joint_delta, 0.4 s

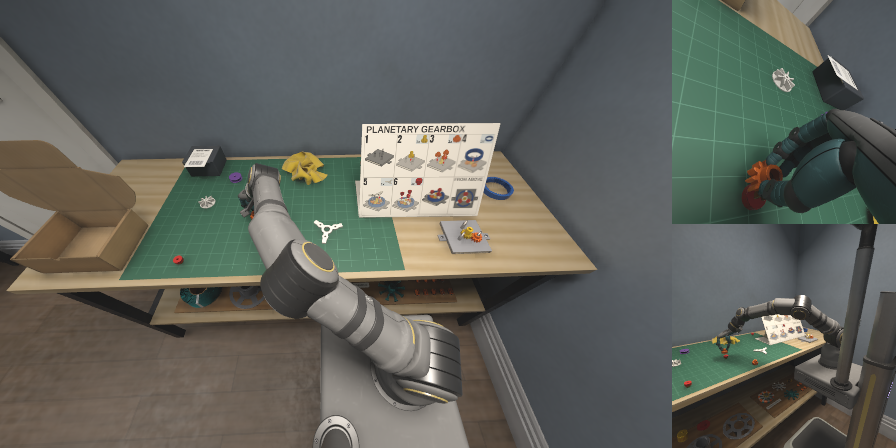R joints -73 53 -56 75 71 45 -47, 496 404 67, 0 1 -100, 65 76 0, 13, tips 13 25 104, 21 50 106, 5 51 106. Torso joints 452. Base. Camera 14 157 616, 61 -2 -79, -4 -100 0

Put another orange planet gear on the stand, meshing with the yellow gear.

R490349461713498490338487t501506499i499496498m500498499 B500500500
